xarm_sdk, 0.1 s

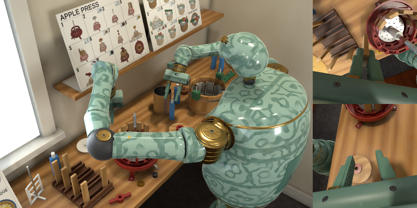R 442 -86 184, -17 64 -75, 96 27 1, 41. L 465 273 265, 1 0 -100, -66 -75 -1, 9. Base. Camera -287 916 1057, 51 -63 -59, -77 -63 1
right.set_servo_cartesian([441.8, -86.1, 184.3, 179.6, -41.1, 105.8])
right.set_gripper_position(313)
left.set_servo_cartesian([464.9, 273.4, 265.0, -179.7, -0.3, -41.3])
left.set_gripper_position(69)
base.move(0.0, 0.0, 0.0)

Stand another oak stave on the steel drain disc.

right.set_servo_cartesian([441.7, -86.0, 184.4, 179.6, -41.1, 105.8])
left.set_servo_cartesian([455.0, 245.3, 273.5, -180.2, -0.1, -31.8])
left.set_gripper_position(0)
base.move(0.0, 0.1, 0.0)
